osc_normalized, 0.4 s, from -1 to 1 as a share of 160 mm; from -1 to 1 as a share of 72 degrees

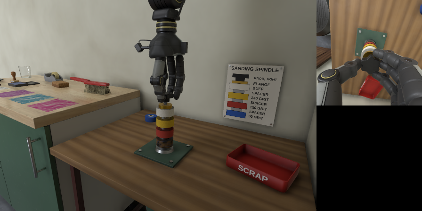R 770 -1 205, -1 -1 -100, 94 33 -1, 38, tips 0 -29 176, 30 17 176, 0 32 179, -30 18 176. Base. Camera 343 -402 335, 67 68 -28, 71 -70 0

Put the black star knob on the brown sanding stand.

[0.008, -0.004, 0.015, 0.011, -0.001, 0.585, 0.70, 0.000, 0.000, 0.000, 0.000, 0.000, 0.000, 0.000, 0.000, 0.000, 0.000, 0.000, 0.000, 0.000, 0.000, 0.000]
